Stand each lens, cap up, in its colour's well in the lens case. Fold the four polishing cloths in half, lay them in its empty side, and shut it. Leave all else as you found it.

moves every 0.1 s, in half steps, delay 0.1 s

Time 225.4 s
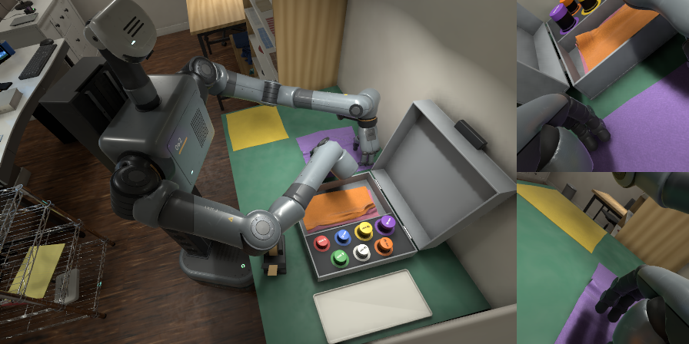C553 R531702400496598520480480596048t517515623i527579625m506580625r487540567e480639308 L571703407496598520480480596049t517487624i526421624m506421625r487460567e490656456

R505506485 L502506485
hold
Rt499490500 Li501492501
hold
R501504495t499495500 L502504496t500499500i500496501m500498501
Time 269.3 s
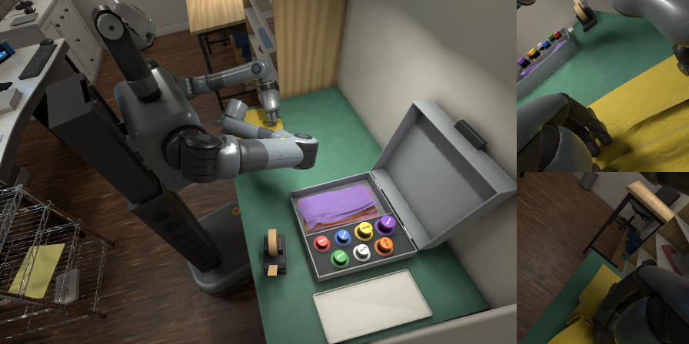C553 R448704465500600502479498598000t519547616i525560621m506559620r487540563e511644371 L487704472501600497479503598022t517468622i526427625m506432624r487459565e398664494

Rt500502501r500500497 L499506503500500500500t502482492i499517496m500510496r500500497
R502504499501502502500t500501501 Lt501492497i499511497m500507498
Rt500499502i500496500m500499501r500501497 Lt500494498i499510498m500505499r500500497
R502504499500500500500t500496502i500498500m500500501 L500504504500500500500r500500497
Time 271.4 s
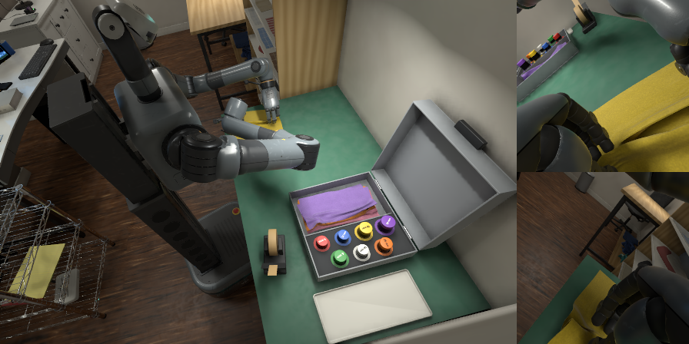C553 R448701465499600504480496598013t516533623i525562625m506562624r487540564e512644370 L487702471501600498480502598013t517467623i525437624m506438624r487459564e398663494

R502484485510504501500t500498500i500501500m500501500 L503482477511506503500t500500499i500499500m500499500
R503482482513506502500t500493500i501506500m500506500 L502480473514508503500t500506500i501494500m500494500
R503484482511508503500t500497500i500502500m500502500 L504482472514508503500t500502500i500498500m500498500
R503494482510508501500t500492500i501507500m500507500 L505492469513508502500t500508500i501493500m500493500
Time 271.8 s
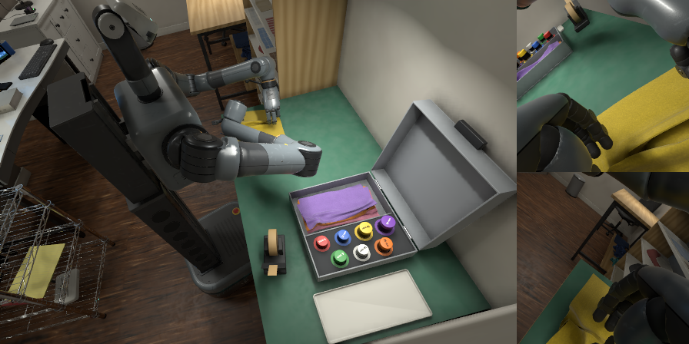C553 R449697463498599511485489598025t517526623i525567625m506567625r487540567e512646364 L488698468499600507485493599027t517475623i525432625m506431625r487460566e401662495

R503504482509508499500t500498500i500502500m500502500 L505504469514508501500t500502500i500498500m500498500
R503510482509508499500t500494500i501506500m500507500e495520468 L505508466514508501500t500507500i501493500m500494500
R502510480508508502500t500492500i501508500m500508500 L505510466512508500500t500507500i501493500m500494500
R502518487 L504516479507506500500m500494500
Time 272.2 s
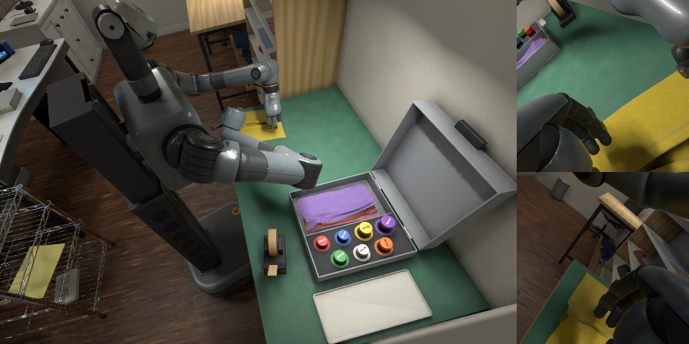C553 R450697459499598519491481598036t516521623i526573625m506573625r487540567e511651357 L489698461499598518491482598038t516480623i526426625m506426625r487460566e406662495

R501524495 L500522493
R500520500i500501500 L500520500
R498512501 L500514500
R500508500 L499508498
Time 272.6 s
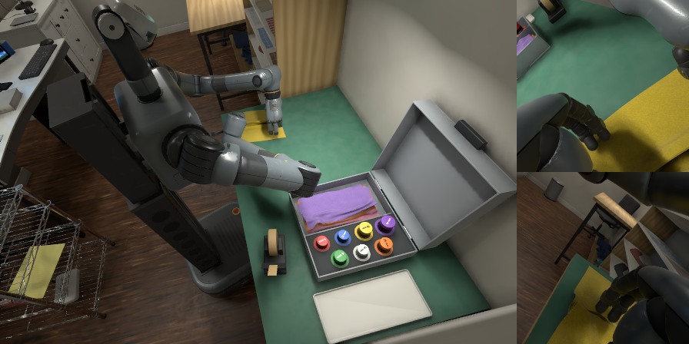C553 R450701457498598520493480598050t516514623i527580625m506580625r487540567e510654353 L489701459499598521494479598050t516486623i527420625m506420625r487460566e407663494

R499508498 L499508498
hold
hold
Rt502499501
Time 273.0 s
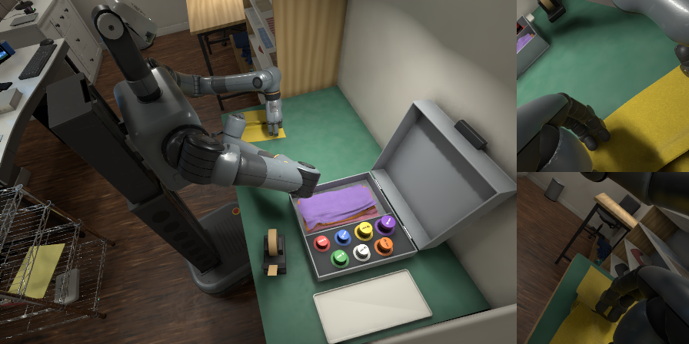C553 R450702457499598520493480598050t516514623i527580625m506580625r487540567e509654353 L489702458499598521494479598049t516486623i526421624m506420624r487460566e407663493

hold
R502508499
R503508493 L501506495i500497500
R503508486t502498500 L503506486i500497501m500499500
R505508481t502497500 L503504482
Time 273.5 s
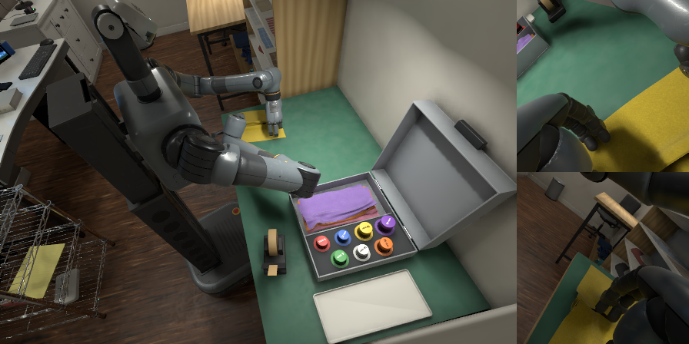C553 R450702456499598520493480598047t516517624i527580625m506580625r487540567e510654353 L489703457499598521494479598048t516487623i526423624m506422624r487460566e407663493

R504506476t502494500 L504504479i501494501m500497501
R504506476t501492501 L504504476i501492501m500497501
R504504479t501490501 L503504475i501490501m500496501
R504504479500502500500t500489501 L504504476i501489501
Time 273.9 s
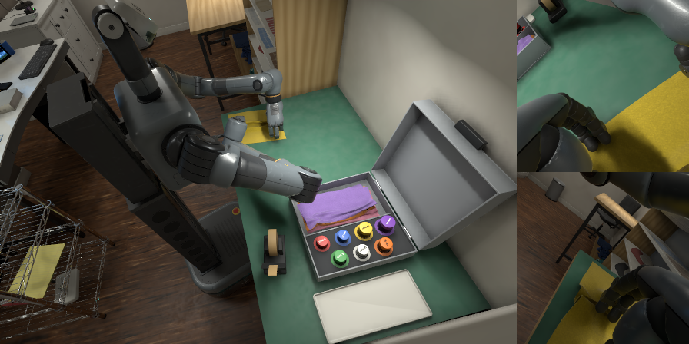C553 R451702452499598521493479598044t518519623i527580625m506580625r487540567e510654349 L490703454499598521494479598047t516487623i526425625m506422624r487460566e409664492

R505506478t500488500e502496480 L504504476i501488500m500496501
R505506478500500500500t499488500 L504504476i501488500m500496501
R505506478 L504506476i501487500m500496501
R504508476t499489500 L504506476m500496501
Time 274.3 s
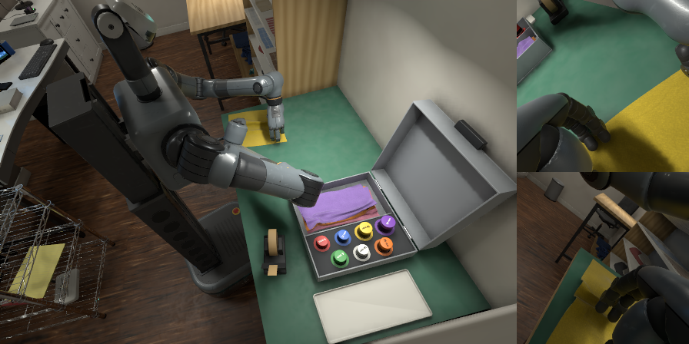C553 R451702449499598521493479598048t518516623i527580625m506580625r487540567e511653345 L491702449499598521494479598049t516487623i526422625m506421624r487460566e410664491

R505508478t499489500 L503506477i501488500
Rt498488500 L502506485m500495501
Li501488500
Rt498487500 Li501488500
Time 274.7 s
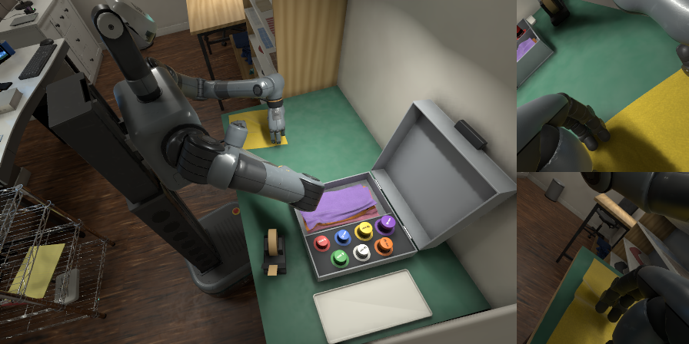C553 R452702446499598521493479597048t518516623i527580625m506580625r487540567e511653341 L491702446499598521494479598050t516487623i526421624m506420625r487460566e412665490

hold
R504506495t499494500 L501504495t500498500i500495500m500498500
R502494496497500499500i500499500m500499500 L501494497498498501500t500499500m500499500
R501484502496500500500t499499500i500497500m500497500 L499482503496498500500t500497500i500500501m500502500
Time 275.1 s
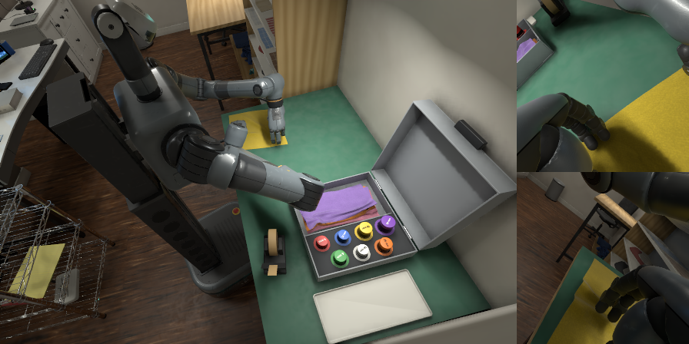C553 R452702446499598520493480598050t517514623i527580625m506580625r487540567e511653341 L491702446499598520494480598051t516486623i527419624m506419625r487460566e412665490

R497480523493500500500t500504500i500498500m500498500 L497480523490500499500t500496500i500503500m500502500
R491486543487500498500t501515499i500495500m500495499r500500498 L492488540487500498500t501488499i499509500m500506499r500499498
R489490551487500498500t500504500m500496500r500501500 L489492548486500499500t500496500i500503500m500504500r500500501e472500508
R491492550487500498500t500504500i500495500m500495500r500500501 L491494547484500500500t500497500i500505500m500505500r500500501
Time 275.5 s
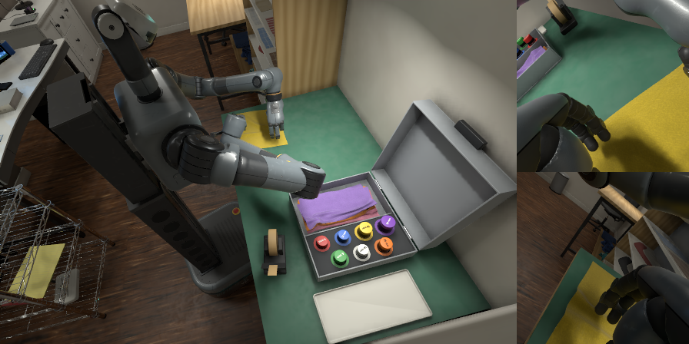C553 R451698451499599513493487599041t517519623i526576625m506576624r487540566e512650350 L490699451500599513493487599040t517479623i526422625m506423624r487460565e409664492

R493498539490500499500t500502500i500495500m500496500r500500501e498484562 L493498539486500499500t500499501i500505500m500504501
R495502534493500500500t500503500i500495500m500495500 L495504534487500498500m500505500
R495506534493500500500t500504500m500496500 L495508534488500500500t500497500i499506500m500505500
R495508531493500500500t500503500i500498500 L495508531488500500500t500497499i500503499m500503499
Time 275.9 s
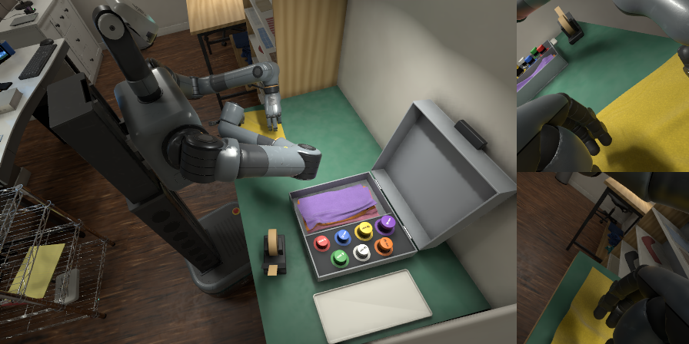C553 R449699460500600506493494600033t517522623i526570625m506571624r487540567e512647364 L489699460500600502493498600033t517477624i526428625m506428625r487460567e404664493

R497516518t500504499i500497499r500500499 L497516518493500500500t501488497i499507499m500506498r500500498
R499522505t501511498i499493499m500495499r500500497 L499522505t500498500i500502500m500501500r500500499
R501520497t500499500i500499500m500499500r500499500 L501518497t500493498i500504499m500504499r500500498
R501514497t500505499i500498500m500497499r500500499 L502512499t499505501i500498500m500499501r500500501
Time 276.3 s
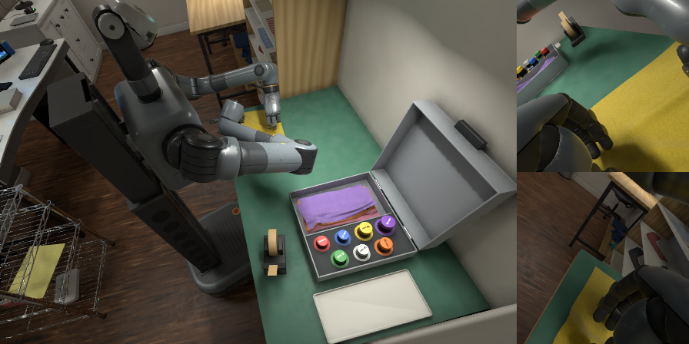C553 R448702463500600503493497600021t517529622i525565624m506567624r487540565e510648369 L488703463500600497493503600022t517471622i525433624m506432624r487460566e403665493

R500510500t499496502i500504501m500502501r500500502 L500510500
R498508501t500498501 L498510501i500498501m500498501
R500508500t500497501
Ri500501500m500501500 Lt500503501
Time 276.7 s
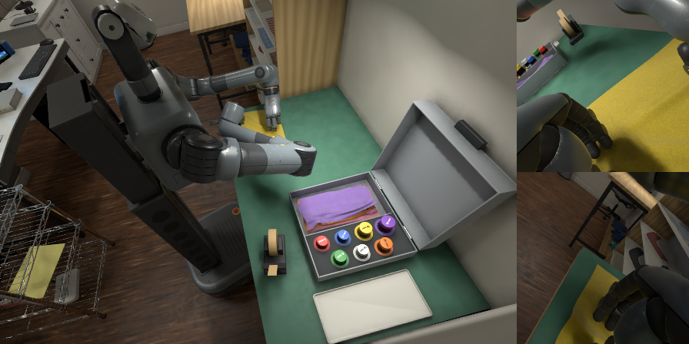C553 R448703463500600503493497600024t516527623i525568625m506568625r487540566e509649368 L488704463500600497493503600024t517473623i525431624m506432624r487460567e402665492

Rt500496501 L501506502
Lt500504501
Lt500504501
R502508499t501495501 Lt500505501i500499500
Rt501499501i500498500m500498500 Lt500502501i500501500m500502500
Rt501502500r500500499 Lt500496499i500503499m500503499r500500499
Rt500501500i500498500r500500499 Lt501489497i499507498m500506498r500500497
Rt501504499i500498499m500498499 L498506501497500499500t502479493i499511497m500510496
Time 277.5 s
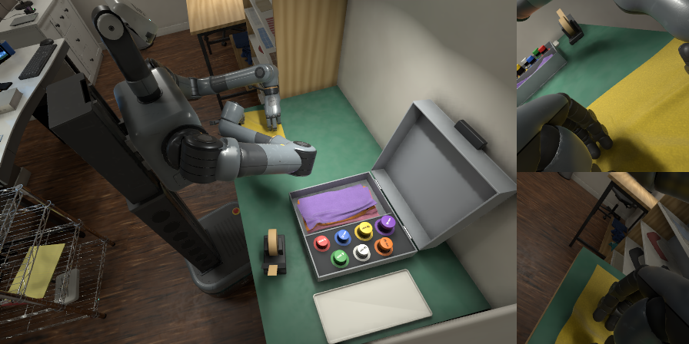C553 R448703463500600503493497600024t517527623i525567625m506567625r487540567e509649368 L488704463500600498493502600023t517473623i525433624m506433624r487460567e403665492

Rt501511497i500494498m500495498r500500498 L500506500t503472490i499513496m500512495r500500497
Rt502521494i499490497m500491496r500500497 Lt503477491i499511497m500511496r500500497
Rt503523492i499490497m500490496r500500497 L501502502498500501500t502486494i499510497m500508497r500500497
R501504502503500501500t503523491i499490497m500490496r500500497 Lt502488495i499511497m500506499r500500497
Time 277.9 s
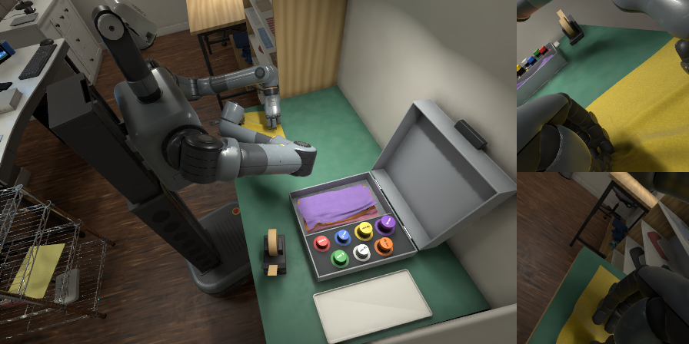C553 R448704463500600503493497600012t517534622i525561623m506562623r487540565e509649368 L488705463501600497493503600000t518453617i525441622m506445620r487460563e402665492

R500502500t502517492i499490497m500491497r500500497 Lt501493498r500500497
Rt502513494 Lt501497499i499507498m500502500
Rt502510496m500495499r500500497 Lt500500501i500505499m500501501r500499497
Rt501507498i499492498m500496500 Lt500504503i500503500m500499502
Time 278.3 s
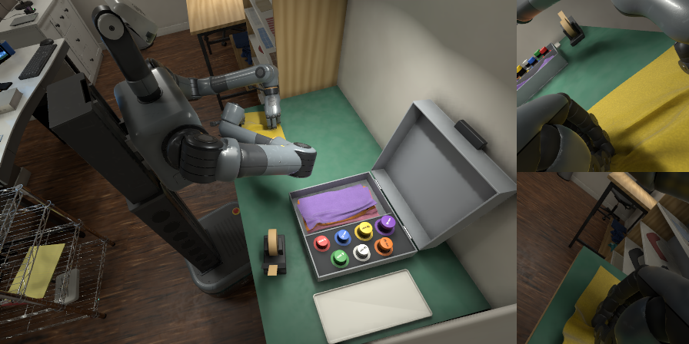C553 R448704463500600504493496600000t518548617i525558622m506555620r487540561e509650368 L488704463500600496493504600000t518450617i524443623m506447620r487460559e402665492

Rt501502500i500494499m500499501r500501497 Lt500507504i500502500m500497502
Rt500498502i500496500m500501502 Lt500508504i500501500m500496502r500499499
Rt500496503i500497500m500502502 Lt499508503r500499500
Rt500494503i500499500m500503502r500501499 Lt499507503i500500501m500498502r500499502
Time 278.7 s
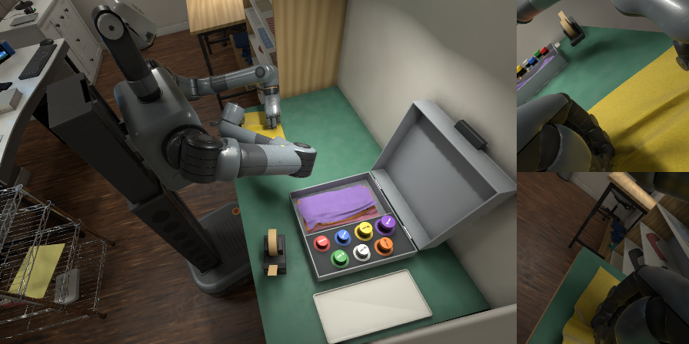C553 R448704463500600504493496600000t518548618i524557623m506553621r487541558e509650368 L488704463500600496493504600000t518453619i524443624m506446622r487459557e403665492

Rt500494503 Lt500505502i500499501r500500503
Rt499493503r500501501 Li500498501m500499501r500501504
R502502499m500501501r500500502 L501502502t500504501
R500494500497502499500t500493502i500502501m500503501r500499504 L501494502503500501500t500506501i500496500m500497500r500501503
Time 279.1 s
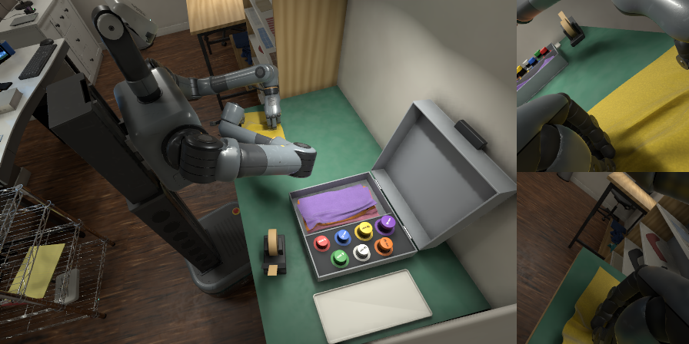C553 R448704463499600504493496600000t517543621i524556624m506556623r487542557e509650368 L488704463500600496493504600000t517459622i524444624m506444624r487458560e403665492

R501488502493502500500t500491502i500505501m500505501r500499505 L500488500507500500500t499508502i500494501m500495501r500501505
R501488502490500499500t500489501i501507501m500507501r500499506 L499488498509500499500t499509501i501493501m500493501r500501505
R498490501489498497500t500494500i500504500m500504500r500499506 L499490498512500500500t500506501i500495501m500495501
R499490503489500497500t500493500i501506500m500506500 L501492497512500500500t500506500i500495500m500495500r500500502
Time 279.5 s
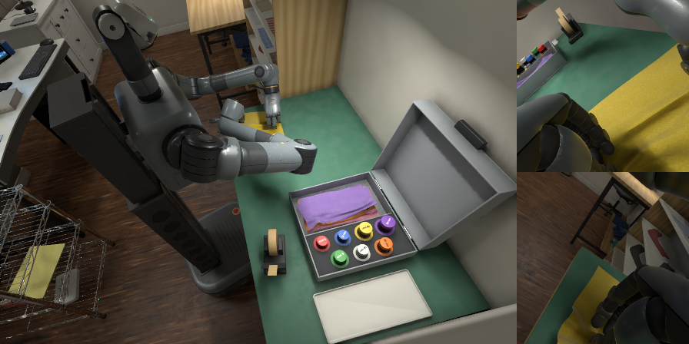C553 R449702463500600501494499600007t517536623i525559624m506559624r487541562e510648370 L488703463500600499493501600009t517465623i525440624m506440624r487460564e403664493

R501492502490500499500m500504500 L501494497510500501500
Ri500503500m500503500
L500498500
hold
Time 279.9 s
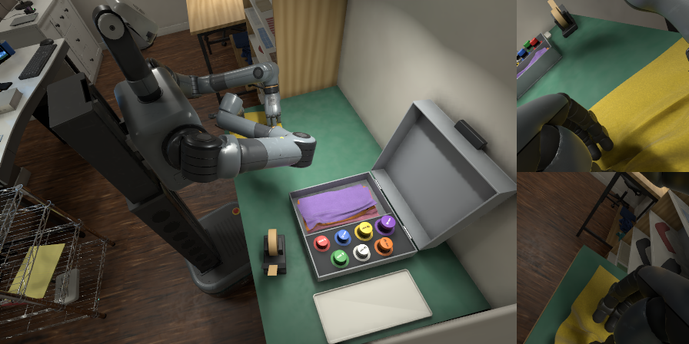C553 R449701463501600493493507600022t517528623i525566624m506566625r487540567e510645373 L488701463500600507493493600021t517472624i525434625m506434625r487460567e404664494

hold
R499502503496500500500t500501500i500499500m500499500 L500502496503500501500i500501500m500501500
R500502507493500500500 L501504490507500500500t500499500i500499500
R499502510491500501500t500504500m500498500 L500504488510500501500t501495499i500502499m500502499r500500499
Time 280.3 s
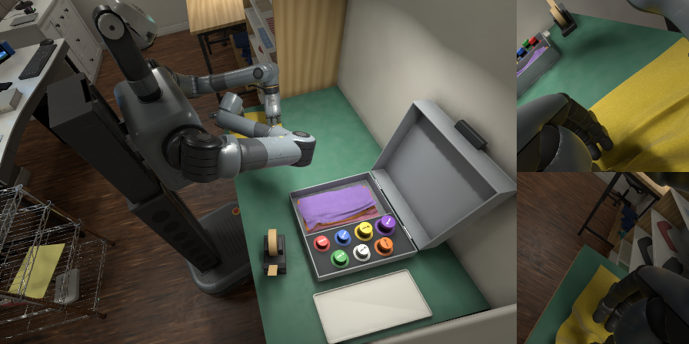C553 R448701464501600491493509599022t517528623i525566624m506566624r487540567e509645374 L488701463499600509493491599022t517472624i525434625m506434625r487460567e404663494

R500504507491500501500t500501500i500499500m500499500 L501504490510500501500t500499500i500501500m500501500r500499500
R500512504495500499500t500504499i500498499m500498499e496494512 L500510493t500497500i500502500m500502500r500500499
R501518502t500499500i500499500m500501500e497498507 L501516497t500495499i500503500m500503499r500500498
Rm500501500 L500514500t500501500i500501500m500499500r500501500
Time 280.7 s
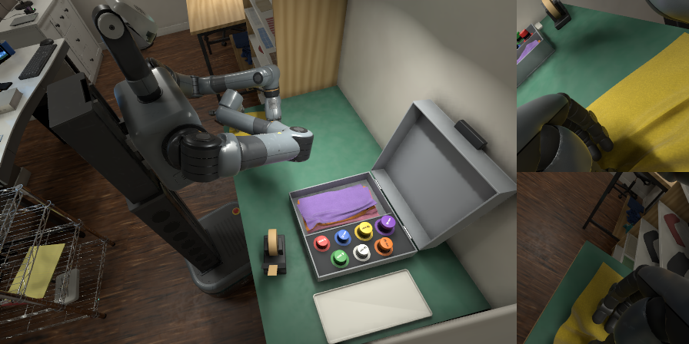C553 R449703465501599486493514599017t517531623i525564624m506564624r487540567e508643378 L488703461499599514493486599017t517469623i525435624m506436624r487459566e405663493

R499504498i500501501m500501501 L499506503i500499500m500499500r500500501
R500504493i500502501 L498506508i500498501m500498501
R500504488 L499506514
R501506486 L499506517
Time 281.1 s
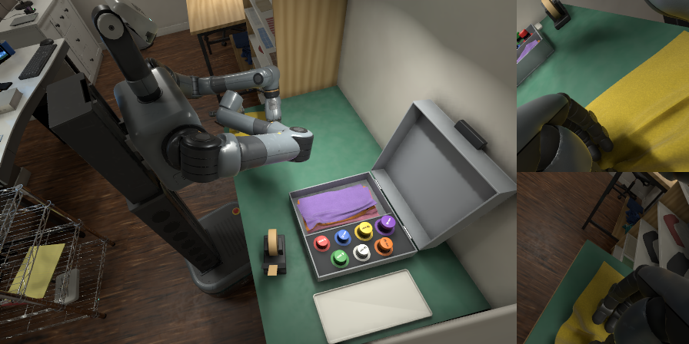C553 R449703464501599487493513599019t517529623i525565625m506565625r487540567e508643377 L488703461499599513494487599019t517470623i525435624m506436624r487460567e405664493

R500508484 L497508518
R501508483 L498510520
R501508483i500496499 L498510520i500505499
L497510518i499508499
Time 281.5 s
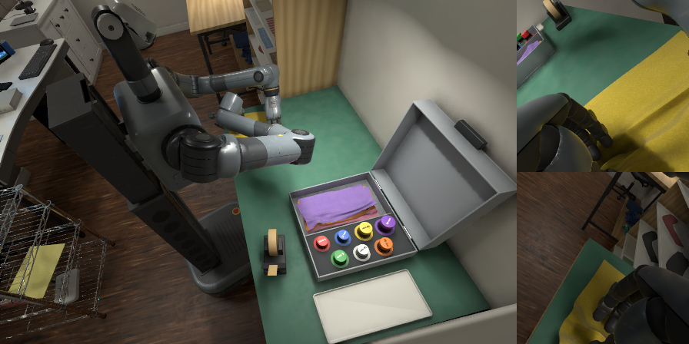C553 R448703461501599487493513599021t517530623i525568625m506565625r487540567e509644375 L488703463499599512494488599023t517471623i526428626m506435625r487460567e404663494

Ri500495499 Li499510498
Ri500495499 Li499511498
Ri499494499 Li499512497
Li499511497
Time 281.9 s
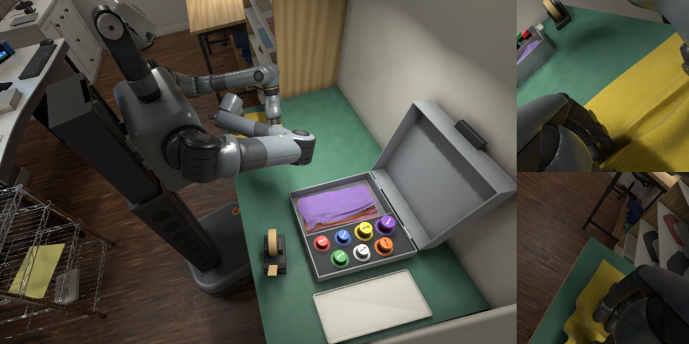C553 R448703461501599487493513599020t517529623i525566625m506565625r487540567e510644375 L488703464499599512493487599021t517471623i525432625m506435625r487460567e404663494

hold
Rt500499500 Li500503499
Li500496501
Ri500501500 Li501494502m500501500
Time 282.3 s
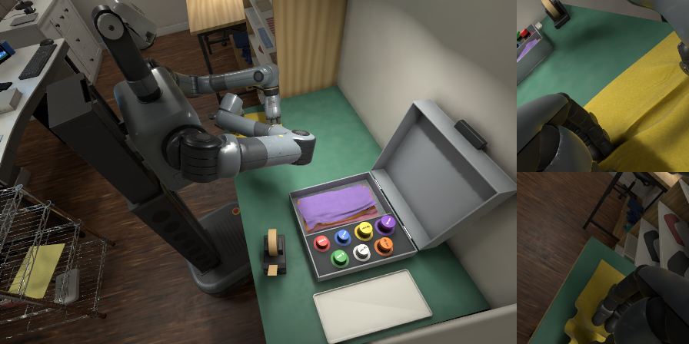C553 R448703461501599486493514599018t517529623i525562624m506565625r487540567e510644375 L488704465499599513494487599016t517471623i525442623m506435624r487460567e404663494

Ri500503500
R502504499507500500500t500501500 L500502504493500500500
R502500499523500503500m500499500 L499498503478500499500m500502500
R503496498533500504500 L499496503468500498500i500497500
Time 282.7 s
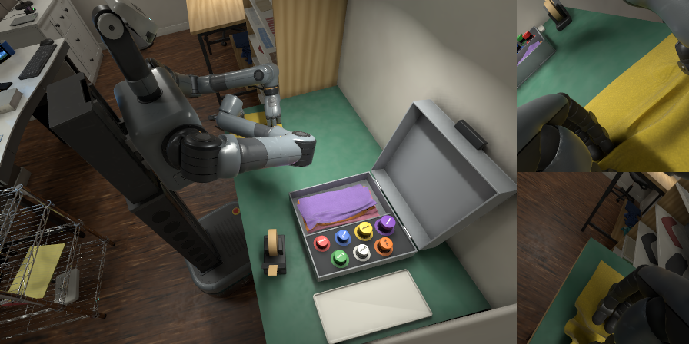C553 R449703461501600491493509599019t517529623i525564624m506564625r487540567e510644374 L488704465500600509494491599018t517471623i525437624m506435624r487460567e403663494

R501496495537500503500i500501501 L499498503464498498500i500499500
R498502492529500501500 L499502503471498499500m500499500
R497506495517500501500 L499506503483500499500m500499500
R498508501 L500506500
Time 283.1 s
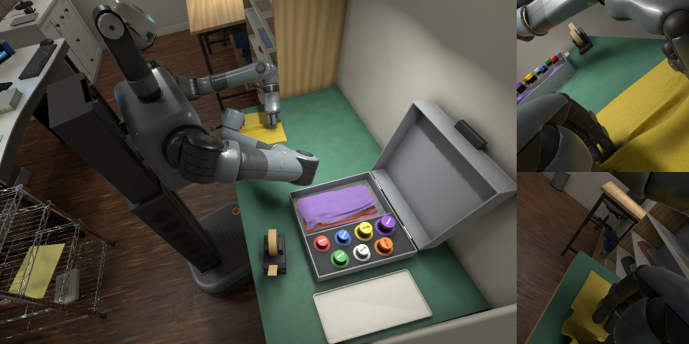C553 R449703461499599514493486599019t517530623i525565625m506564625r487540567e510652362 L488703465501599486493514599019t517471623i525435624m506436624r487460567e402665492

R500506507 L500506493
R501506513t501500500 L500506488
R500508516 L501508486
R500508516t501503500e497498514 L501508483
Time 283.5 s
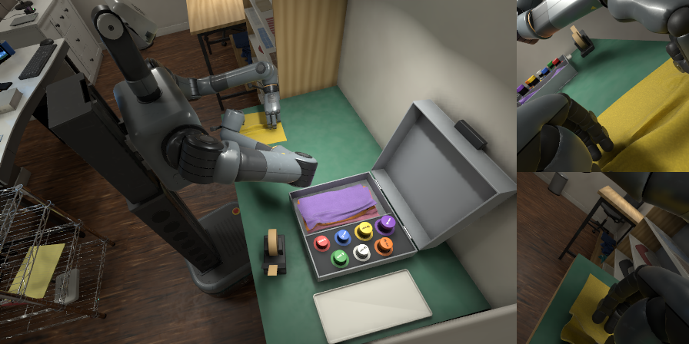C553 R448703463499599515493485599023t516525624i525565625m506564625r487540567e509653361 L488703463501599485493515599023t517474624i525435624m506435624r487460567e402665492

R502508515t502506500 L501508483t500494499i500501500m500501500
R503510512t502509499 L500508488t501489498i500503499m500503499r500500498
R503510510t503511499 Lt501487497i500504499m500504499r500500497
Rt503514498 L501508497
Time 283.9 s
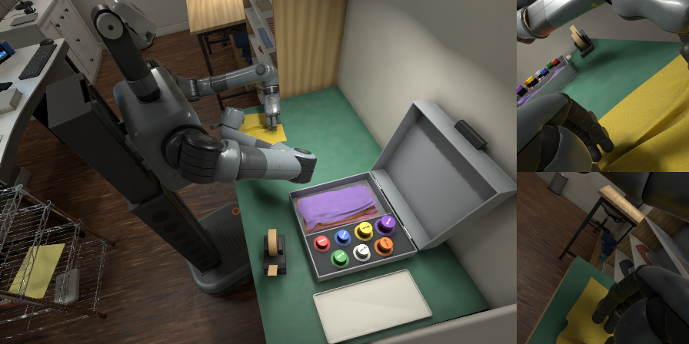C553 R448702464499599515493485599028t516520625i525565625m506564625r487540567e509652364 L488703461501599485493515599018t516471623i525437624m506437624r487460566e402666491

Rt503515498 Lt501495499r500500497
Rt502515497 Lt500500501r500500497
Rt502513497 Lt500502501i500499500m500499500
R499508503 Lt500503501i500499501r500499498
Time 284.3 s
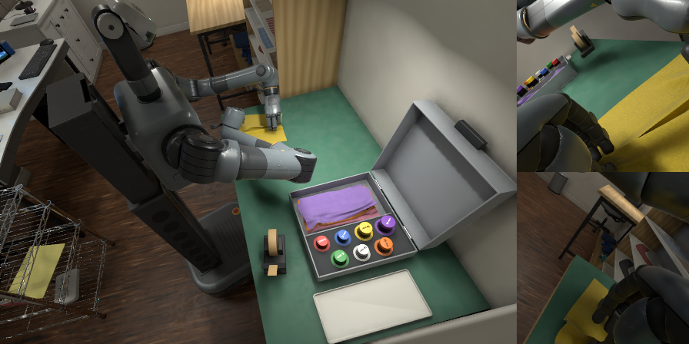C553 R448703465499599515493485599017t518531623i525565625m506564625r487540567e509652364 L488704460501599485493515599008t517464622i525439624m506439623r487460562e402666491

Lm500499501
Rt500502500 Lt499504501r500500501
Rt500499500
Rt499497501 Lr500501502
Rt499496501 Lr500500502
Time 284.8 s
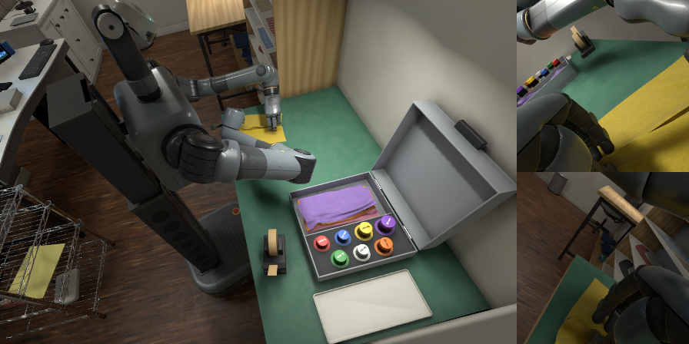C553 R448703465499599516493484599012t518537622i525565625m506564625r487540567e508652364 L488704460501599484493516599010t518465622i525438625m506438624r487459562e402666491

R500500500497500499500t499495501 Lr500500502
R502498499485502498500t499494501 L500500500r500500502
R501494502471502499500t499493501 L500496500503500501500
R499496503464500498500t499494501 L501494502r500500501
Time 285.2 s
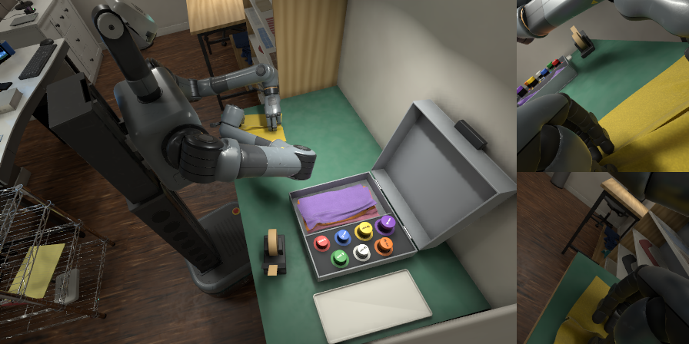C553 R448703465500599511493489599015t517534623i525565625m506564625r487540567e509651366 L488704460501599484493516599011t517465622i525438624m506438624r487459564e402666491

R499498503466498497500t500497501 L500494500502500499500t500502501
R499502503477500497500 L499496498502500499500t500503501i500497500m500497500r500500502
R500506500490500499500 L500498500503500501500
R500506493t500501500 Lt500502500
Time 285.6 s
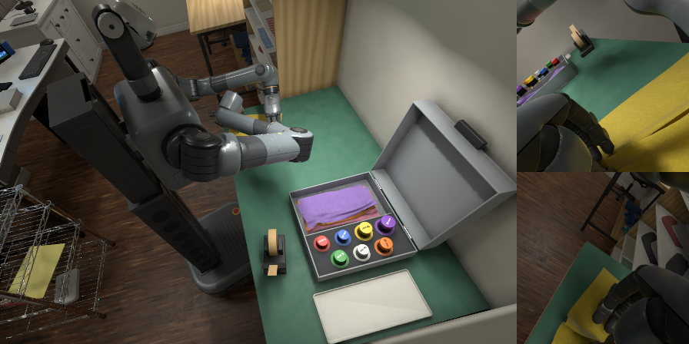C553 R448703465501599488493512599020t517528624i525565625m506564625r487540567e508644377 L488703460501599486493514599015t517469623i525438624m506438624r487460565e402666491

R501506486
R500508484i500499499 L500500500502500499500
R501508486500500500500i500497499
R500504488512500500500i500495499e509508476 L500500500503500501500
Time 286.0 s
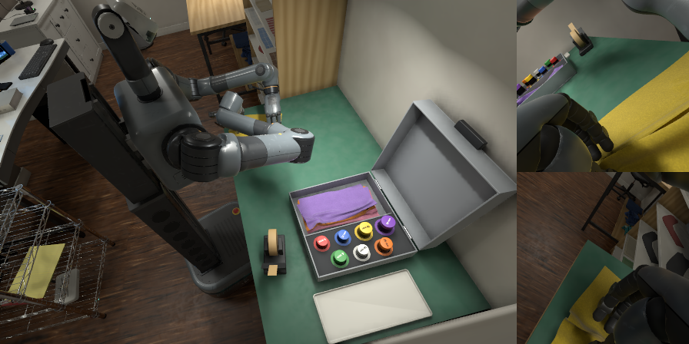C553 R448703463501599487493513599021t517529624i525568625m506564625r487540567e509643376 L488703461501599488493512599019t517471623i525435625m506435624r487460566e402665492

R500500493526500501500i500494499e509520457
R501498495532500502500 L500500500503500501500
R499500494527500502500i500499500
R498504497517500501500i500502500 L498506501
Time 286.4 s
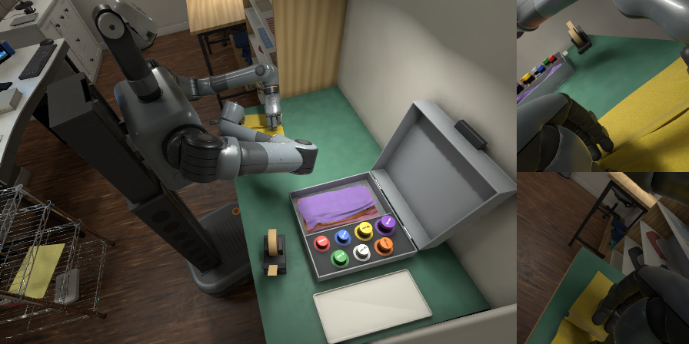C553 R449703462500600505493495600018t517529624i525563624m506564625r487540567e510647368 L488703461501599489493511599019t517471623i525435625m506435624r487460566e402665492

R499508498 L498512501
hold
R500506500 L500506500
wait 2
R501506502t501501500i500499500m500499500 Lt500499500i500502500m500502500
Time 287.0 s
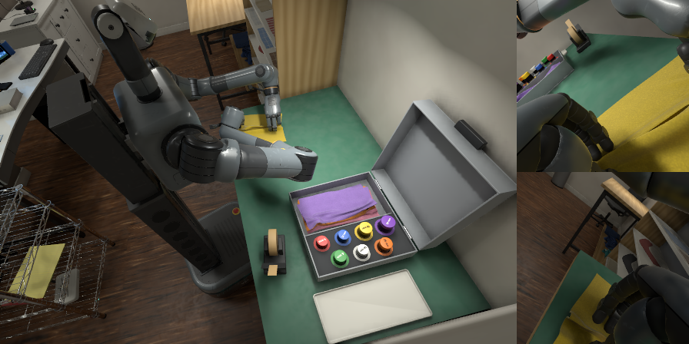C553 R448703462500599510494490599019t516529624i525565624m506564625r487540567e510650365 L488704461501599490493510599019t517471623i525435625m506435624r487460566e402665492

R500506504t501504499i500499500m500498499 Lt501494499i500503499m500503499
R500508504498500501500t502512497i500496499m500495498r500500498 L500508500500500500500t501485496i499507498m500507498r500500497
R501508506496500500500t503520494i499493498m500491497r500500497 L500508500503500501500t503475491i499511496m500511495
R501508509t504529489i499489496m500489495 L500506500503500501500t503471487i499513495m500513494r500500497
R500504507497500499500t503522491i499490497m500490496r500500497 L501502502504500500500t503479490i499511496r500500497
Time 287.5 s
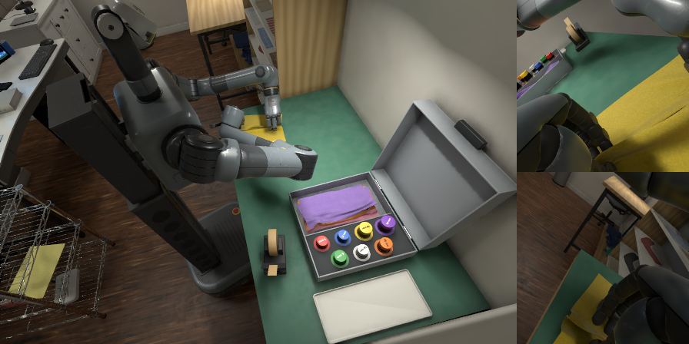C553 R448704463499600508493492599007t517536622i525561623m506559623r487540565e509650366 L488704461501600491493509599000t518459620i525442623m506442622r487459564e402665492

R499500503496500500500t502519491i499490497m500491496r500500497 L498500501504500500500r500500497
R499500503496500500500 L500500500505500501500i499513496m500508497
R500500504496500500500t503519491i499489496m500490496r500500497 L501500502505500501500t503481491m500509497r500500497
R501500502495500499500t503520490i499488495m500489495 Li499514495m500510496
